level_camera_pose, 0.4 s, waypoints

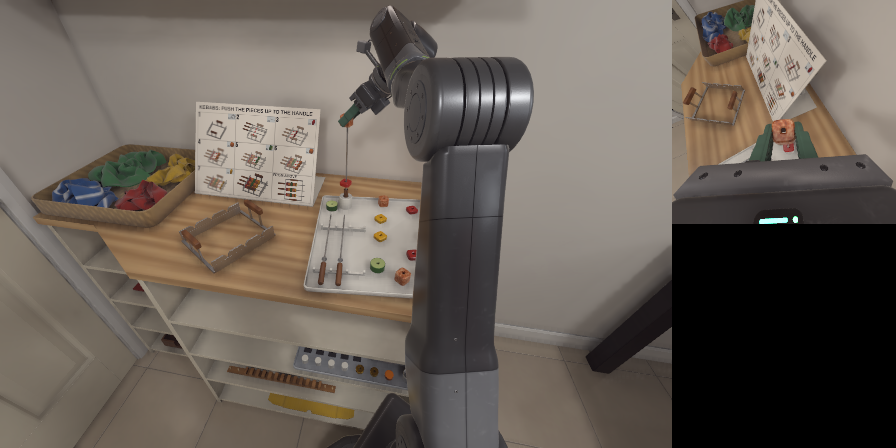R 30 264 760, -58 74 34, 51 0 86, 28. Base. Head 40 39. Camera 673, 0 63 78, 100 0 0
R507566440442574534551500586028 B500500500 E500500

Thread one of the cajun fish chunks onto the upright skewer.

R507594440442574534551500586018
